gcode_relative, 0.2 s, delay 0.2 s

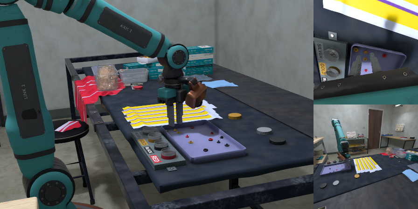R 499 25 40, 0 0 -100, 94 34 0, 26. Camera -7 -1170 464, 33 90 -27, 93 -36 -5

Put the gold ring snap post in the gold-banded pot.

G91 G1 X0.0 Y0.3 Z-5.6
